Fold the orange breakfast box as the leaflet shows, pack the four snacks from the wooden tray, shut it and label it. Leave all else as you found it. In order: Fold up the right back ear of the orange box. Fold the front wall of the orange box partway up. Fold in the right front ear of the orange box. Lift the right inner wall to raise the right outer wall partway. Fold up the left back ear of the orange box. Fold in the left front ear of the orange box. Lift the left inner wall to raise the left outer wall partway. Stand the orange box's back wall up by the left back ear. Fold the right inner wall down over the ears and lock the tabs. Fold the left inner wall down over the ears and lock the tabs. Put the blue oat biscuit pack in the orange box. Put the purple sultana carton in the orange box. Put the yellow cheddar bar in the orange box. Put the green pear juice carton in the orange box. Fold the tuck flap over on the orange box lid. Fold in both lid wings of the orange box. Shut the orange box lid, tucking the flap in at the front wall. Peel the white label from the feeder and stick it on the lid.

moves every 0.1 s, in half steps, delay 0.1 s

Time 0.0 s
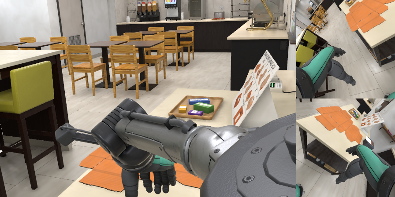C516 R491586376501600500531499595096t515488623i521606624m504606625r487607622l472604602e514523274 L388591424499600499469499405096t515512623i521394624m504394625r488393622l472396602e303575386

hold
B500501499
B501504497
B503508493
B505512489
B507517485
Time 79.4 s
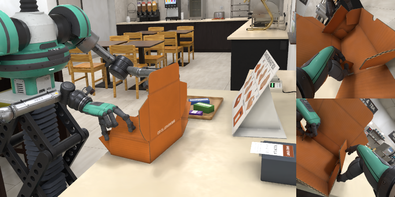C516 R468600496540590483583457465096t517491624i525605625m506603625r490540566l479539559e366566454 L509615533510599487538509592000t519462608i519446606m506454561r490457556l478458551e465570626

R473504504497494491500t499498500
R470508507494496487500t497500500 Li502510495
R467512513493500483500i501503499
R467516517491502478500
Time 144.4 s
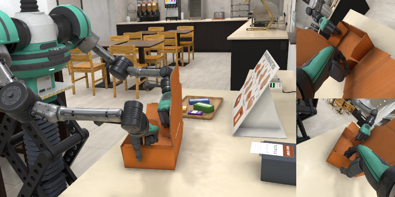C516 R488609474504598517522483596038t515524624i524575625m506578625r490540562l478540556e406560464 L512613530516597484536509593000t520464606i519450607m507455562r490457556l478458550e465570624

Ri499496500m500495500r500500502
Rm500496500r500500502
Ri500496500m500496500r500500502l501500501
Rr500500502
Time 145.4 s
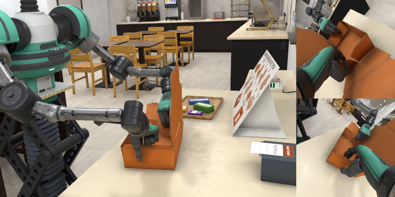C516 R488609474504598517522483596034t515524624i524572626m506573625r490540566l479539559e406560464 L512613530516597484536509593000t520464606i519450607m507455562r490457556l478458550e465570624

R502500498496500501500m500497499
R500500498496500501500
R500500500494500501500m500497500
R502500502488500502500
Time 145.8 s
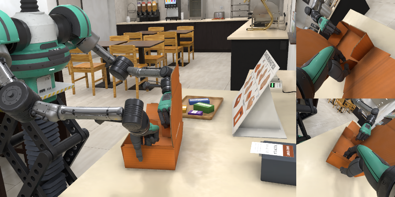C516 R488609474503599514522486596033t515524624i524572625m506572625r490540566l478539559e406560464 L512613530516598484536509593000t520464606i520450607m507455562r490457556l478458550e465570624

R501502504479500505500r501500500
R503504507472500508500
R503506509466500508500
R505508509466500507500m500499500
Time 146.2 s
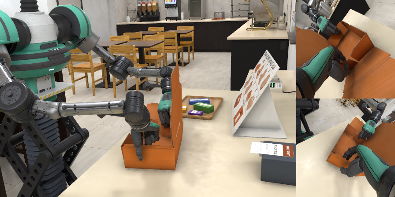C516 R488609474499600499523501597032t515524624i523571625m506571625r490540566l478539559e406559463 L512613530516598484536509593000t520464606i520450607m507455562r490457556l478458550e465570624

R503510509468500507500i500501500
R503512507473500506500i500501500
R502512502477500506500m499500500
Ri500501500
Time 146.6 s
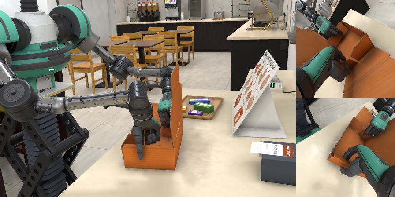C516 R488611476495598479522522595032t515524624i524571625m506572625r491540566l478539559e407559464 L512613530516597484536509593000t520464606i520450607m507455562r490457556l478458550e465570624

R500506498
hold
Rm500498500
Ri500501501m501499500
R501504496t500505500i500496500m501500500
hold
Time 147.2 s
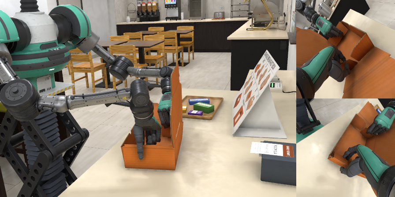C516 R488611476494597476522525594034t515524624i524573626m506573625r491540566l478539559e407559464 L512613530516598484536509593000t520464606i520450607m507455562r490457556l478458550e465570624

R499504496t500505500i500499500
Rt500501500i500499500
Rt500506498i499495499m500496499r500500499l500500499
Rr500500498
Rr500500497l501500498
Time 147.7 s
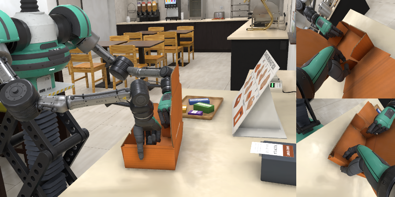C516 R488611476494597476522525594029t515529624i524572626m507573625r491540566l478539559e407559464 L512613530516598484536509593000t520464606i520450607m507455562r490457556l478458550e465570624

R499502496t501506499i500495499m500495499
Rt501507499i500494499
R499502494t501508498m499494499r499501499l500501499
Rt501508498i499493499r499501498l500501499
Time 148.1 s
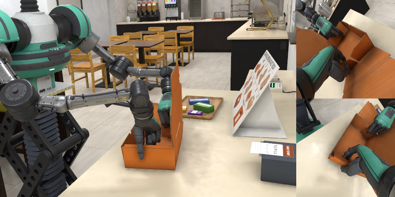C516 R488611475494597476522525594028t515530624i524571625m507573625r491540563l479539557e407559464 L512613530516598484536509593000t520464606i520450607m507455562r490457556l478458550e465570624

R499502494t501509497i499492498m500493498l500500499
R499502494t501509497m500492497l500500499
Rt501510497i499491498m500491497l500500499
R499502494t501510497i499491498r500500499
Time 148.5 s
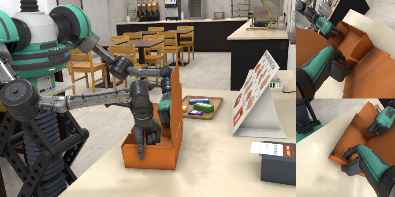C516 R488611475494597476522525594025t515531623i524571625m506573625r490541562l479540556e407559464 L512613530516598484536509593000t520464606i520450607m507455562r490457556l478458550e465570624

R499502492t502511497i499490498
Rt502512497m499490498l500500499
Rt502513496i499489498m499490497r500501499
Rm500489496
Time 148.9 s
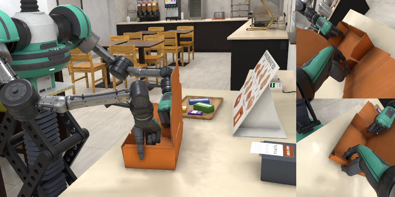C516 R488611475494597476522525594024t515533623i523570625m506572625r490541561l478540555e407559464 L512613530516598484536509593000t520464606i520450607m507455562r490457556l478458550e465570624

R499502494t502514495i499488497m500489496r500501499l501500499
Rt502515495m500489496
R499502494498500502500t502516495i499487497m499488497r500500499
hold
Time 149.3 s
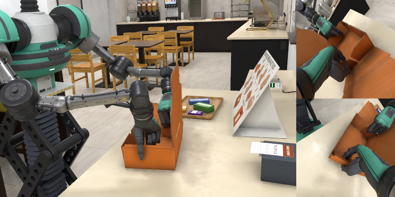C516 R488611474494597476522525594022t515534623i524570625m506572625r490542560l479540554e407558464 L512613530516598484536509593000t520464606i520450607m507455562r490457556l478458550e465570624

R499500496t502517494i498486496m499487496r500500499l500501499
hold
Rt503521492i498484495m500484494r500501499
hold
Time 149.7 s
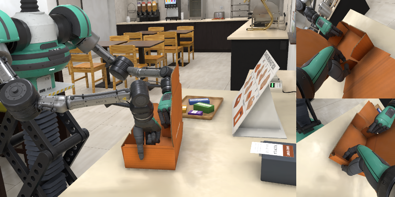C516 R488611474494597475521526594021t515534623i523569625m506571625r490542559l478541553e407558464 L512613530516598484536509593000t520464606i520450607m507455562r490457556l478458550e465570624

Rt503523491i498483495m500484494l500500499
hold
Rt503525490m499484494r500500499
hold
Rt504526488i498483495m499483493r500500499
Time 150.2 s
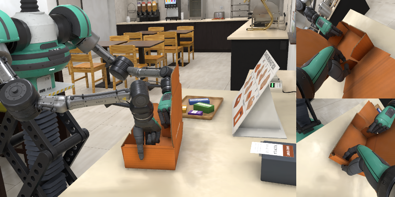C516 R488611474494597475522526594019t515535623i523568625m506570625r490542558l478541552e407558464 L512613530516598484536509593000t520464606i520450607m507455562r490457556l478458550e465570624

hold
Rt504528487i498481494m499482492r500501499l500501499
hold
hold
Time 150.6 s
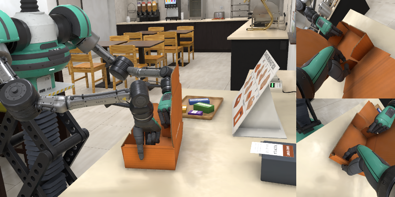C516 R488611474494597475522526594018t514535623i523567625m506569624r490543557l478542551e407558464 L512613530516598484536509593000t520464606i520450607m507455562r490457556l478458550e465570624

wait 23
Rt504522491i499484495m499484494r499500499
Rt503518493i499486496m499486495
R501500496500500500500t503515495i499487497m500488496
R501500496502500498500t503513495i499489497m500489496
R499496496506500499500t502512496i499490497m500490497
R499492494511500498500t502510497m499491497
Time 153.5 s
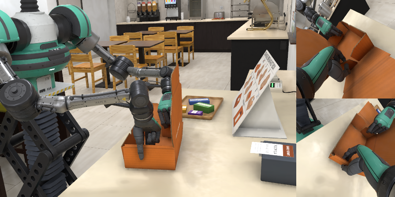C516 R488611474495597477522523595019t515534623i523567625m506569624r489543556l478542551e407559464 L512613530516598484536509593000t520464606i520450607m507455562r490457556l478458550e465570624

R499490494515500496500i499491497
R499490492521500495500t502511496
R499494492529500495500t502512496i499490497m500491497
R500496490542500493500t502512496
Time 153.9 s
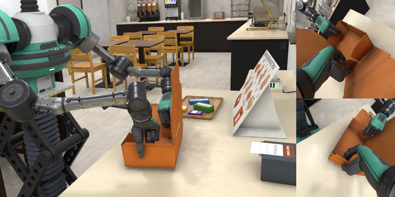C516 R488609474498600491522509597017t515535623i523567625m506567624r489543556l478542551e406559463 L512613530515598484536509593000t521464606i520450606m507455562r490457556l478458550e465570624

R498500489548500490500t502513496i499488497m500491497 Li504516488
R498502489548500490500i499489497
R499502494538500492500
Rt502511497i499491498m500494498
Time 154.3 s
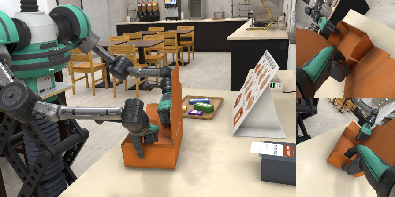C516 R488609473504598521522479595015t515535623i523565624m506565624r489543556l478542551e407560465 L512613530515598484536509593000t521464606i519450606m507455562r490457556l478458550e465570624

Rt502509497i499493498m500495498
Rt501508498i499494498m500497498
R500500500t501506499i500496499m500498499
Rt501508498i500495499m500497499
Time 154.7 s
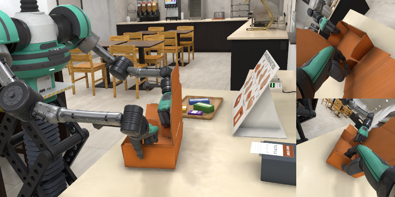C516 R488609474505597523521476595016t515534623i524565625m506565624r489543556l478542551e407560465 L512613530516598484536509593000t521464606i519450606m507455562r490457556l478458550e465570624

Rt503519493i499489497m500491497r500499501l501499501
R502502500498500500500t504531486i497482494m499485494
R502502500496500501500i497483493l501500500
R502502500496500501500t504531485i497482493m499486493r500501499
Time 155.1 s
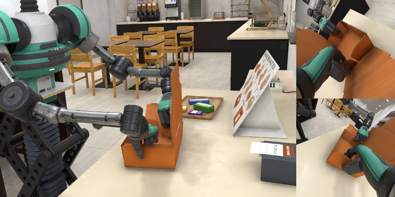C516 R488610473505598522522478595011t515537623i523563625m505563624r489542557l478541552e407560465 L512613530516598484536509593000t521464606i519450607m507455562r490457556l478458550e465570624

R502500502496500501500
hold
R502500502498500502500m500486494
hold
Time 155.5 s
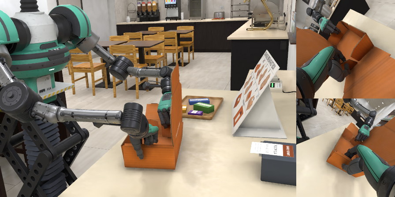C516 R488610473504598519522481596010t514537623i523562624m505563623r490543556l478542551e406560464 L512613530516598484536509593000t521464606i519450607m507455562r490457556l478458550e465570624

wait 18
Rt503523490i499487495m501490496l500500499
Rt502515495i500491497m501494498r500500499
R502500500502500500500t501509497i500494498m500497499
Rt500506498i499495498m500499499
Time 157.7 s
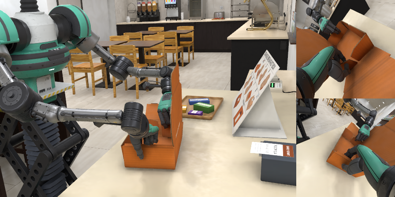C516 R488610473504598519522481596011t515536623i524562625m506563624r490543556l478542550e407560465 L512613530516598484536509593000t521464606i519450607m507455562r490457556l478458550e465570624

R502500500502500498500t500504499i499497499m500500499
Rt500503499i499497499m501500500l500500501
Rt500503500i500498500m500500501r500500501
Rt500502500i500498500m500501501r500499502l501499502
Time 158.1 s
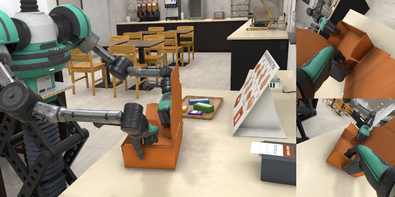C516 R488609473505598520521479595015t515534624i523564625m507565624r490543555l478542551e406560465 L512613530516598484536509593000t521464606i519450607m507455562r490457556l478458550e465570624

Ri500498500r500499503l501499503
Rt500502499i500498499r500499503l501499503
R500500500t500502499r500499503
Rl501499502
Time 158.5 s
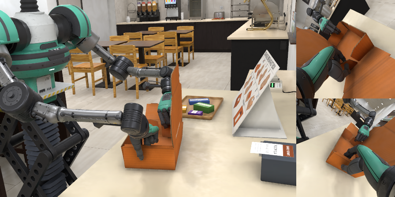C516 R488609473505598520521479595017t515533624i524565625m506566625r490542559l478540554e406560465 L512613530516598484536509593000t521464606i519450607m507455562r490457556l478458550e465570624

Rt500501500i499498500r500499502
Rt501505498i499497499m500498499
Rt501509498i499495499m500497499r500501499l500501499
Rr500500497l500501498
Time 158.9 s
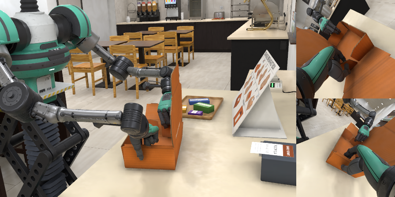C516 R488609473505598520522479595016t515534624i523565625m506565625r490541561l479539555e406560465 L512613530516598484536509593000t521464606i519450607m507455562r490457556l478458550e465570624

Rt501508498m500497499r500501497
Rt501508498i499494499m500496499r500501497l500501498
Rl500501498
Rr500501498
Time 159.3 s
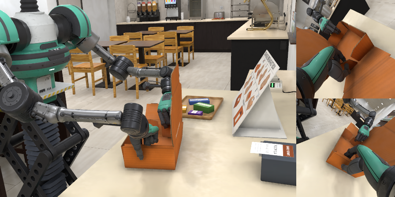C516 R488609473505598520522479595015t515535624i523564625m507565625r490542558l478541553e406560465 L512613530516598484536509593000t521464606i519450607m507455562r490457556l478458550e465570624

hold
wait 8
R500502500
R500508502
R500514502
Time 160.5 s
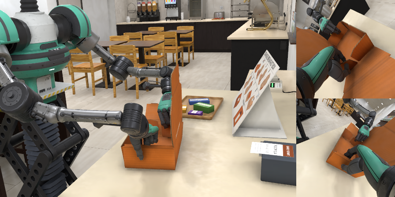C516 R488610473505598520522479595014t515535624i523564626m507564625r490543556l478541551e406560465 L512613530516598484536509593000t521464606i519450607m507455562r490457556l478458550e465570624

R502516502
R502518502
R502518502
hold
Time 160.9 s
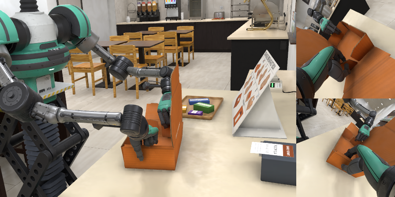C516 R488611473506598520521479595013t515535624i523563625m507563624r490543556l478541551e407560465 L512613530516597484536509593000t521464606i519450607m507455562r490457556l478458550e465570624

R500520502
hold
Rt501509497l500501499
R500520502
hold
R500522502501502504500
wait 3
R500526502
R500528502
R500532502
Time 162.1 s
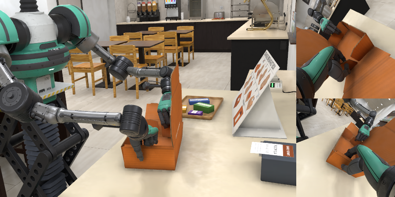C516 R488611473506598520521479595013t515535624i523563625m507563624r490544555l478542551e406561465 L512613530516597484536509593000t521464606i519449607m507455562r490457556l478458550e466570624

hold
R500532502
R500534502501500506500
hold
hold
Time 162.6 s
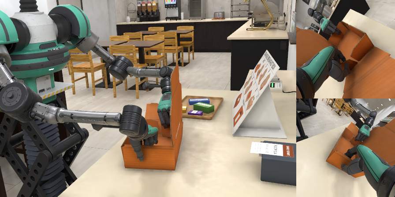C516 R488611474507598520521479596013t516534624i523562625m507563624r490544555l478542550e406561465 L512613530516597484536509593000t521463606i519449607m507455562r490457556l478458550e466570624

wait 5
R500536502t501515495i500494498m499496498l501499501
R500538502503502509500t502523492i499490497m499492497
R498538502502500511500t502523491
R498540502502500512500i499491497
